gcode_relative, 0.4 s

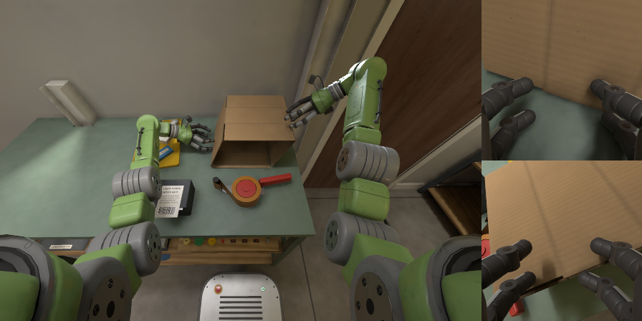R 648 -193 1058, 5 73 -68, 92 -30 -26, 55, tips 18 -36 146, 18 36 147, -18 24 146, -18 -36 147. L 708 153 890, 29 -80 -53, -94 -34 -1, 54, tips 18 35 147, 18 -35 146, -18 -35 147, -18 51 147. Base. Head 0 52. Camera 110 0 1487, 61 0 -79, 0 -100 0

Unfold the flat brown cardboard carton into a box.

T1 G91 G1 X-1.5 Y59.5 Z14.8 A1.7 B-2.3 C2.5 S55.3
T1 M100 (middle) 0.0 8.6 1.8
T2 G91 G1 X-0.2 Y-0.1 Z-0.5 A-3.0 B-1.2 C-0.4 S53.7
T2 M100 (thumb) -0.2 3.9 -0.2
T2 M100 (index) 0.0 -2.5 0.4
T2 M100 (middle) 0.0 -3.4 0.4
T2 M100 (ring) 0.0 -15.1 0.0
